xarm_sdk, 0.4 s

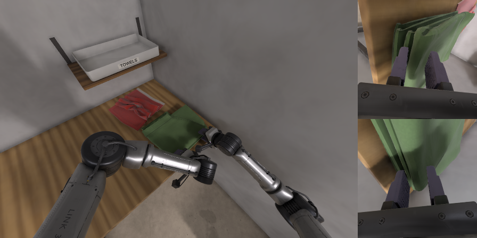R 549 -207 77, 71 30 -64, 54 35 77, 30. L 456 -58 78, 64 42 -64, 54 36 77, 30. Base. Camera 233 -14 667, 59 -11 -80, -19 -98 0
right.set_servo_cartesian([549.2, -207.0, 77.3, 129.7, 5.2, 117.1])
right.set_gripper_position(275)
left.set_servo_cartesian([456.1, -57.8, 78.0, 130.0, 0.3, 123.3])
left.set_gripper_position(271)
base.move(0.0, 0.0, 0.0)

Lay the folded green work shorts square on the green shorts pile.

right.set_servo_cartesian([524.3, -221.4, 77.3, 129.7, 5.2, 117.0])
left.set_servo_cartesian([431.8, -72.1, 77.3, 130.0, 0.2, 123.3])
base.move(-0.1, 0.0, 0.0)
